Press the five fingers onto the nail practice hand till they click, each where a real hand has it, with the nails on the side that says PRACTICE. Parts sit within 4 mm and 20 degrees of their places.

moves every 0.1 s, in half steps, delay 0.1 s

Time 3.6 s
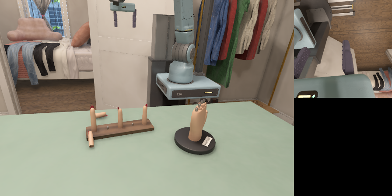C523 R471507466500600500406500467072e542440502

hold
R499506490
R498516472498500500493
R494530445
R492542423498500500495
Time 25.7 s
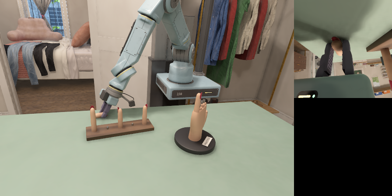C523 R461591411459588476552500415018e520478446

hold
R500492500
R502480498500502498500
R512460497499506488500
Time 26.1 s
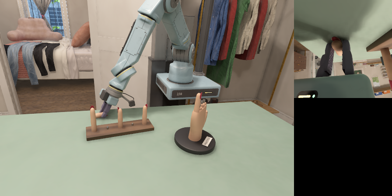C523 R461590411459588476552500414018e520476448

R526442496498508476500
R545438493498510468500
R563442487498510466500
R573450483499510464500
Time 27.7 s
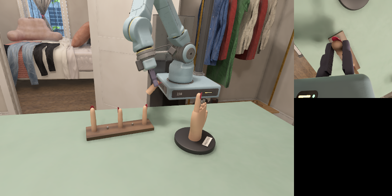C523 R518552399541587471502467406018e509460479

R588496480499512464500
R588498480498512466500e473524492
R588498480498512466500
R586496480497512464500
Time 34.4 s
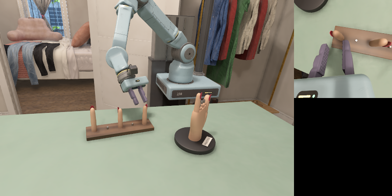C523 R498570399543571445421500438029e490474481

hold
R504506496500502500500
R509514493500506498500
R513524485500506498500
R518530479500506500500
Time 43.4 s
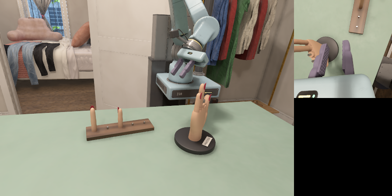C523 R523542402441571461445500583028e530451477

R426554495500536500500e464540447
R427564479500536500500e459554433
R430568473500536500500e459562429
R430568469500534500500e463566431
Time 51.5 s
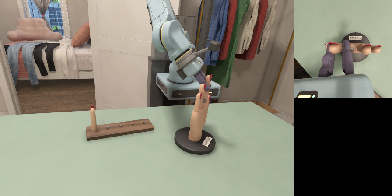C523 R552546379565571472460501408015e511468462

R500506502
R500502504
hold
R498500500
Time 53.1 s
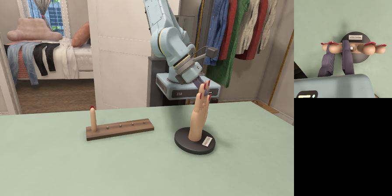C523 R552550379566570472460501408015e510470461

R502500500
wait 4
R502498500
hold
hold
R502496500500500500510
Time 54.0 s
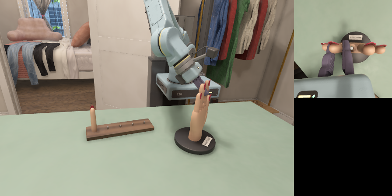C523 R552550379565570472460501408015e510470461

R502496500500500500507
hold
hold
R498496502500498502500
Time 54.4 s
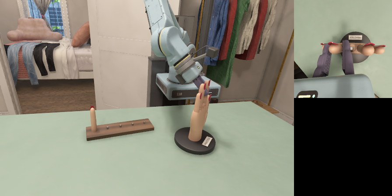C523 R552550379565571472460500408023e510470461

R490488503502496506500
R475478508501494514500
R461472513500490522500
R447478512502486528500
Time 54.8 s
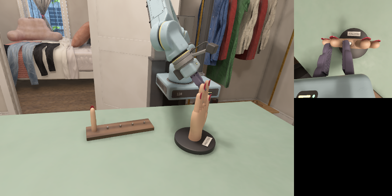C523 R547546381559577475465497406023e514466464

R435496507502486530500
R428512503502486532500
R424518500502484532500
R422520498502484532503
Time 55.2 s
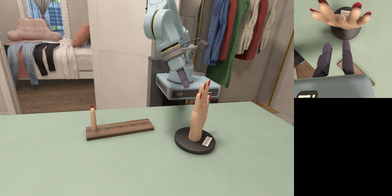C523 R532547382542589482477491403023e517464463

R420524498502484534500e499510486
R422522500502484534500
R422522500502486532500
R424520496502486532500
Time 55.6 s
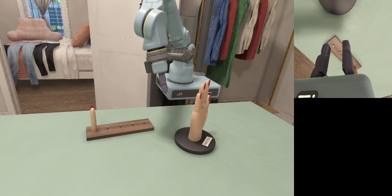C523 R513552382519597487492489401026e517466460

R422520496502484534500
R420520498502484534500
R422520498502486532500
R422520498502486532503
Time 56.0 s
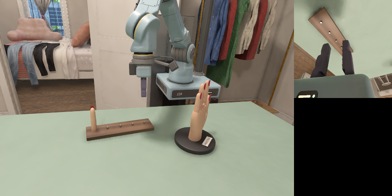C523 R498555381499599489505489401026e518468457

R422520498502484534500e497514486
R422518498502484534500
R422518498502486532500
R422518496502484532500
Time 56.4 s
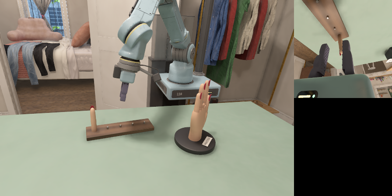C523 R481559381476597489519494402029e518471454

R422518496502484532500
R432516497500488528500
R454512497501492520500
R474506498501494514500
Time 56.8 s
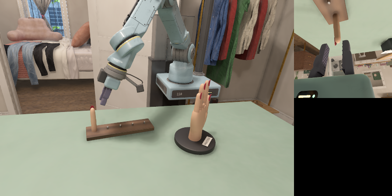C523 R467563380459590487529500404029e518475450

R488502499
hold
hold
hold
R498508500498496500500
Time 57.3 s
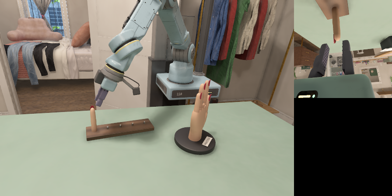C523 R465563380456589487530501405029e518475450

R494518500498492498500
R488532499500492498500
R484540497500492500500
R484538497
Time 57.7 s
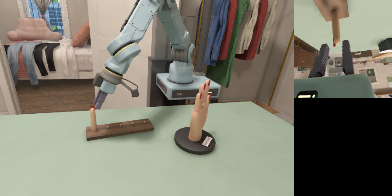C523 R464568380458589484535500406029e515478449

R486528499500498500500
R490518499
R494510500500500500493
R496506502
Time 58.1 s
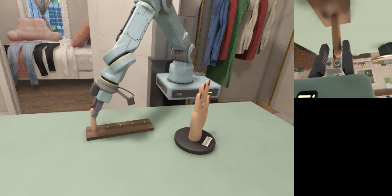C523 R461574380458589484537500407027e513481447

hold
R500500502
R500500502500500500478
hold
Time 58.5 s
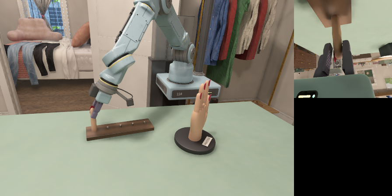C523 R461574380458589484537500407020e513481447

R500500500
hold
hold
hold
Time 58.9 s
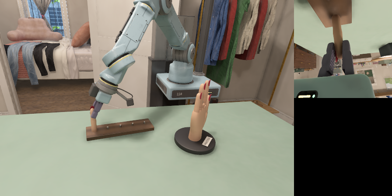C523 R460574380458589484537500407015e513481447

R500492500
R502480500500502500500e495490510
R508464505500512500500e507482511
R515454509500524500500
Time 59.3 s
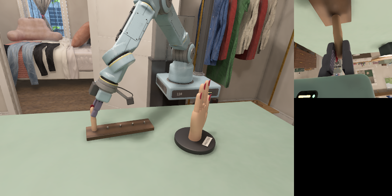C523 R461571380458589484535500406015e514479449

R530456506500532500500
R536466505500536500500
R540474503500538500500
R544480503500540500500
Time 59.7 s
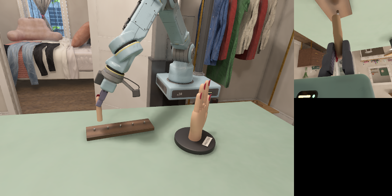C523 R467562382455589495511500401015e522475447

R546482501500540500500
R546482499502538500500
R546480499502538498500
R546482501500538498500
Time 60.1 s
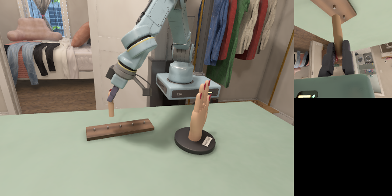C523 R477558382455589508482500402015e531475443

R546482501500538500500
R546482501500538500500
R546484499500538500500
R546482499500538500500
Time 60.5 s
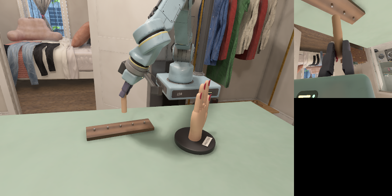C523 R487554382460589520454500411015e537476441

R546482501502538500500e515508489
R546482501502538500500
R546482499500540498500
R548482500500538498500
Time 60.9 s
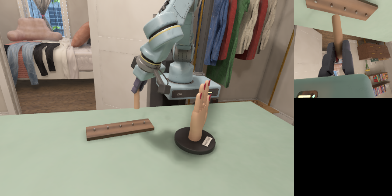C523 R497550382467589532431500428015e541478438

R546482501500538500500
R546482499500538500500
R546482499500538500500
R548482500500538500500
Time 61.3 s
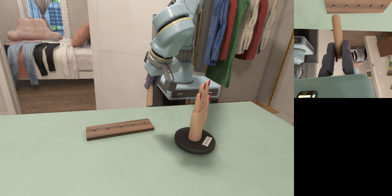C523 R508546382478589539413500451015e545479436

R548482500500538500500
R548482500500538500500
R548482500500538498500
R548480500500540498500
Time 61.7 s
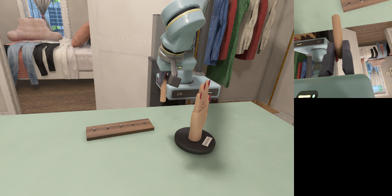C523 R518542382490589544402500478015e548480435

R546482497502538500500
R548482498502538500500
R548482498500538500500
R548480500500538500500
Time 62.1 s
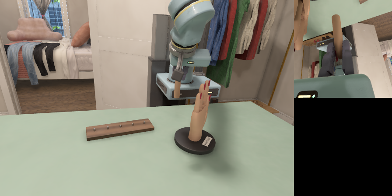C523 R529538381503589546400500507015e551479435

R548482498500538498500
R548486496500540498500
R549498494500538500500
R547508489500536500500e512496503
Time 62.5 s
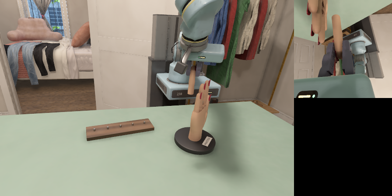C523 R539535381517589543407500536015e554478436

R539512489500530500500
R525512492500520500500
R514508495498510500500
hold
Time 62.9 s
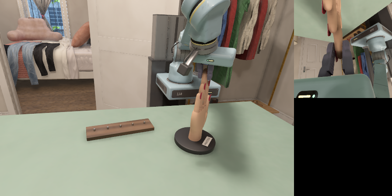C523 R547537379524589539415500553015e556478436

hold
hold
hold
R498504500
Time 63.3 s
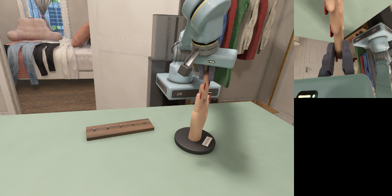C523 R547537378525589538415500553015e556478436

R498508498
R498512498
R500512500
hold
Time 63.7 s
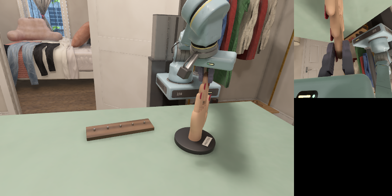C523 R546539378525589538415500553015e556478436

R502502504
R500502504
R498502502
R498504498
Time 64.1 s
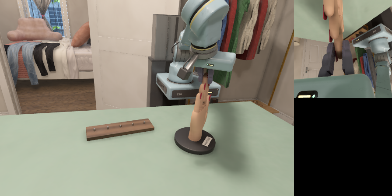C523 R546539379525589538415501553015e556478436

R500506498
R500508498
R502508500
R502510500
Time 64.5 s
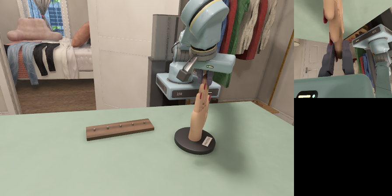C523 R546541379524589538415500553015e557479436

R502512500
R502512500
R500514500
R500518498
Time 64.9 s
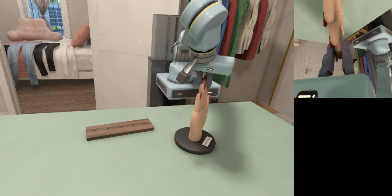C523 R546542379524589538415500553015e557479435

R502522498
R500500498
hold
hold
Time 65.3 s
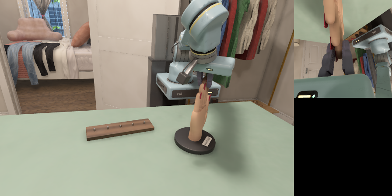C523 R546542378523589539415499553015e557479435

hold
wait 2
R500500502
R500498502
hold
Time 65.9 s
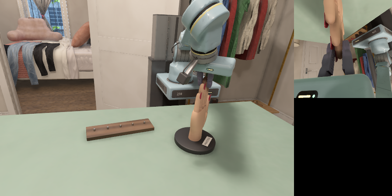C523 R546542378524589539415499553015e557479435

hold
R500498500498500498510
R500498500498500498508
hold
hold
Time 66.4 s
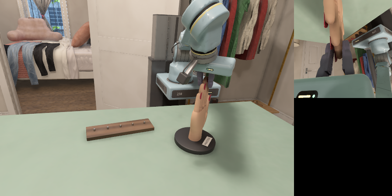C523 R546542378524589539415500553023e557479435

R498494500
R494482500
R492464495
R491446489
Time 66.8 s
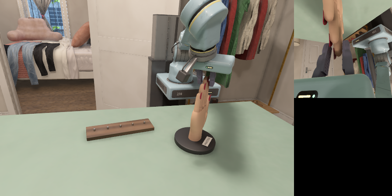C523 R545539378524589538415500553023e556478436

R491434485500500500512
R489428485
R489428485502500500513
R491448489
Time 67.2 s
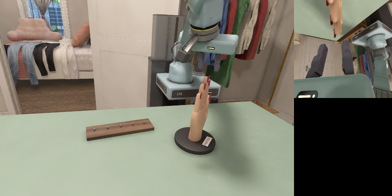C523 R543524375524589538415500553038e551481434

R496474494
R498486498
R498490498
R500496498502498498500e482506499
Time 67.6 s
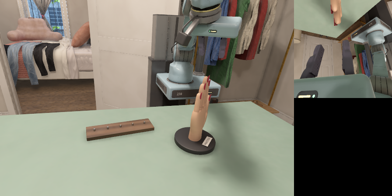C523 R542518374524589538415500553040e548483433

R502498500e470506500
R500492500e464508501
R496484498498502502500e462508503
R496486498e474502502
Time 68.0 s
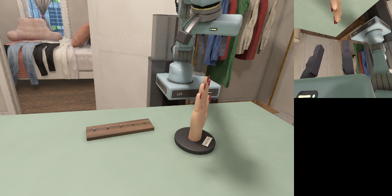C523 R542516373524589539415500553040e541485433

R498492500
hold
hold
hold
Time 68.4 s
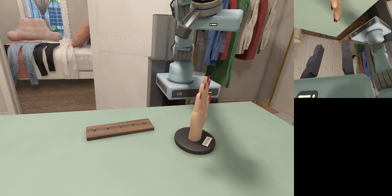C523 R542515373524589538415500553040e540485433

hold
hold
hold
hold
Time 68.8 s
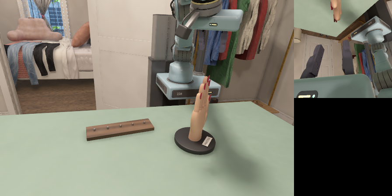C523 R542515373524589538415500553040e540485433

hold
hold
hold
hold
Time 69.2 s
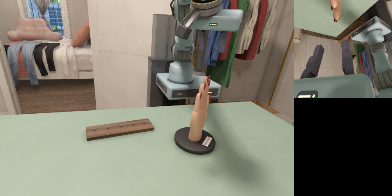C523 R542515373524589538415500553040e540485433

done
